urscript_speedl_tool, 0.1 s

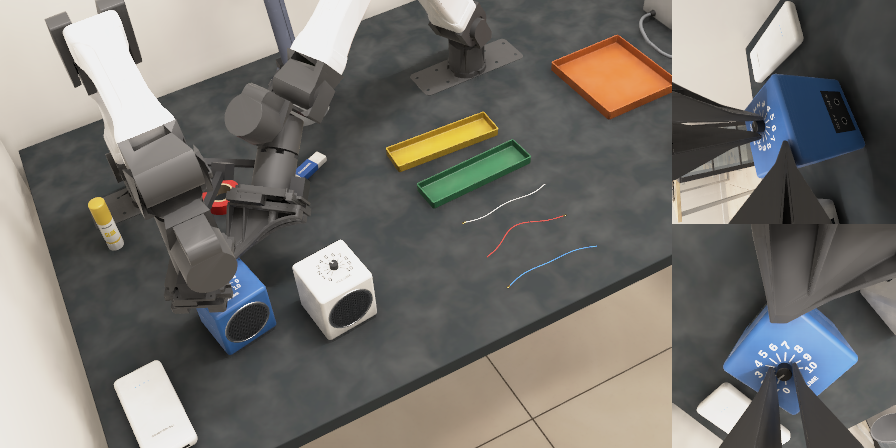R -253 824 673, -1 100 1, 100 1 -3, 15. L -244 830 721, -21 54 -81, 12 84 53, 0. Camera 1728, -9 73 67, 99 12 0

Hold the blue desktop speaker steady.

speedl(in_tool([0.001, 0.000, 0.008, 0.00, 0.00, 0.00]), a=5) # right
rq_move(204) # right
speedl(in_tool([0.000, 0.000, 0.000, 0.00, 0.00, 0.00]), a=5) # left
rq_move(255) # left
